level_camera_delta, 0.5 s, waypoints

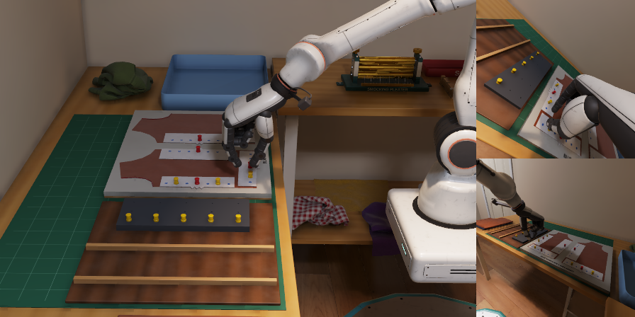R 26 700 1360, -1 100 9, -100 -1 1, 6, tips 21 47 176, 22 86 178, 9 62 106, -14 57 94, -30 56 85. Base. Camera 785, 0 46 89, 100 -1 0

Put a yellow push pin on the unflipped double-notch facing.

R484510342503500504501t500500500i499501500m500500500r500500499l500500500 B500500500
